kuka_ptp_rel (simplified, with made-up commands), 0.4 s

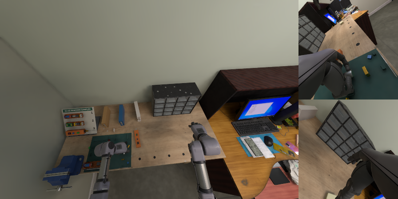R joints -6 6 121 -7 -73 0, 445 -337 1108, 8 -22 -97, 100 -2 9, 96, tips 15 -12 123, 26 105 124, 5 106 125, -16 106 122, -40 102 103. L joints 6 2 80 38 -79 -82, 414 182 895, -1 0 -100, -22 98 1, 4, tips 15 -31 108, 22 -58 110, 5 -43 65, -12 -41 58, -27 -39 53. Torso joints 698. Base. Camera 235 -7 1804, 61 -6 -79, -9 -100 0

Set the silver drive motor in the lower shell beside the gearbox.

R: PTP_REL {A1 -0.08, A2 -0.07, A3 0.04, A4 -0.04, A5 0.01, A6 -0.03}
L: PTP_REL {A1 -8.17, A2 5.87, A3 14.44, A4 2.51, A5 3.80, A6 16.58}
L: GRIP(0.0)
L: SET_middle({middle_x 0.0, middle_y -1.9, middle_z -3.6})
L: SET_ring({ring_x -0.2, ring_y -2.2, ring_z -1.4})
L: SET_little({little_x -0.2, little_y -0.8, little_z -1.9})
